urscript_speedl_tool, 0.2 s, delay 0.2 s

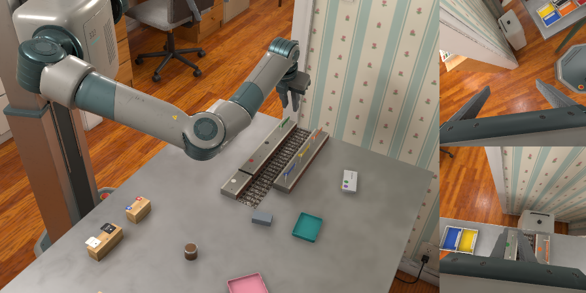R 228 811 1210, 21 91 36, 85 2 -53, 26. L -28 664 1644, 38 92 -5, -73 27 -62, 128. Base. Camera 900, 0 63 78, 100 0 0

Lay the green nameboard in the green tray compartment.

speedl(in_tool([0.000, 0.001, 0.003, 0.00, 0.00, 0.00]), a=5) # right
rq_move(204) # right
speedl(in_tool([0.000, 0.000, 0.000, 0.00, 0.00, 0.00]), a=5) # left
rq_move(0) # left
set_base([0.000, 0.000, 0.00])
